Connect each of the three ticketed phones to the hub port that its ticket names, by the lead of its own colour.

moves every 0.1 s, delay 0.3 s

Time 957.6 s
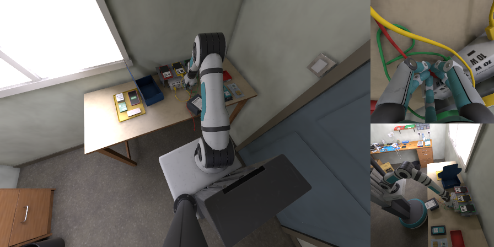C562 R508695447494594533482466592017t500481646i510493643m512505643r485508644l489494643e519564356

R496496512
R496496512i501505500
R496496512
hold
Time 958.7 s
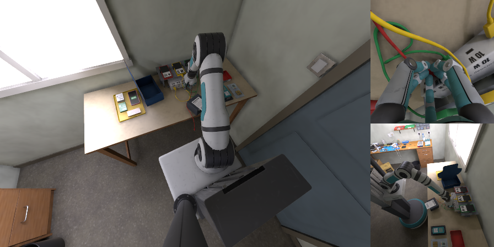C562 R508695448493594534482466592016t500480646i510491643m511502642r485507644l488491644e519564356

R501502496496501499500t500490501i517498504m507519504r497514502l484498503
R502502495496500499500t500489502i515499503m507520505r495513502l485497503
R501502495t500493501i509500501m509520505r496512502
R501502496t500498500m509520505r498506501
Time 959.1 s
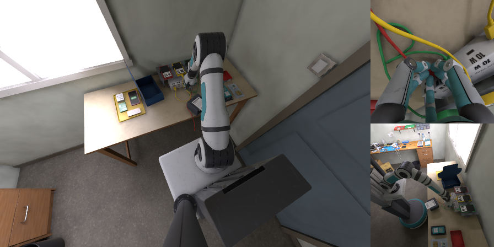C562 R509695446494595531482468593020t500478645i516491645m511507642r485513645l483493645e520564355

R500502496i503500500m509519505r501502500l499500500
R500502496i503498501m509519505r501499500
R499502497i503497501m510517504
R499501497m510516504
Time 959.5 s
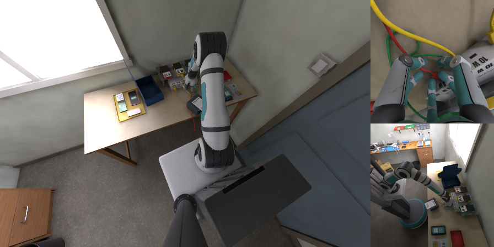C562 R509696444494595529482470594040t500470647i527493646m514518644r481526647l471490647e520563355

R499502497i504495502
Ri504494502m509513503
R499502499t500499500i504493502m509511503
R499502499i504492502
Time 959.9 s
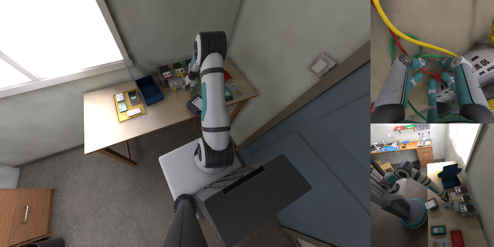C562 R510696442494595529482470594044t500470647i527495646m516526646r482525647l472490647e520563354

R498503499i504492501m508509502
Ri504491501
Rm507508502
Ri504491502m506508502
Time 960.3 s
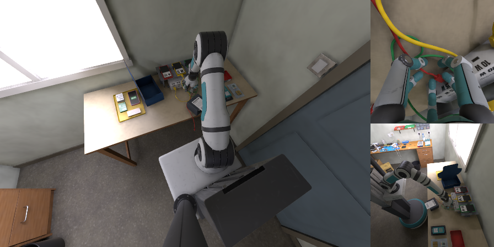C562 R510697442494595529482470594046t500470646i528493646m519527647r482525647l472490647e520563354

Rt500499500m506507502
Rm505507502
Rm504506501
R499501499
